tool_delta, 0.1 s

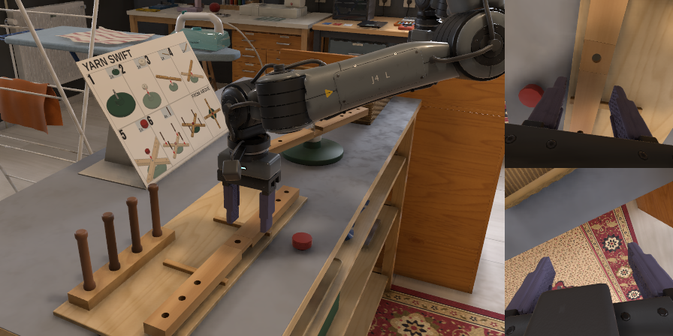R 493 358 1454, 0 100 0, 65 0 76, 94. L -4 444 752, 0 100 0, -89 0 46, 54. Base. Camera 503, 0 42 91, 100 0 0

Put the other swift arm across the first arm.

R500500500 L500501504500500500500 B500500500
